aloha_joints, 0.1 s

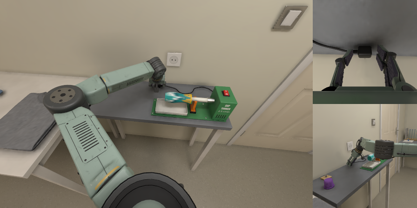R joints -41 98 93 100 111 64 125, 871 -107 35, 56 -11 -82, 19 98 1, 65. Torso joints 592. Base. Head -8 46. Camera 236 -11 522, 69 -10 -72, -14 -99 0
[-0.719, 1.704, 1.615, 1.753, 1.939, 1.121, 2.181, 0.54, 0.592, 0.000, 0.000, 0.000, -0.138, 0.805]

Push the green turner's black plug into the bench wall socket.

[-0.719, 1.704, 1.615, 1.754, 1.939, 1.121, 2.181, 0.21, 0.592, 0.000, 0.000, 0.000, -0.138, 0.805]
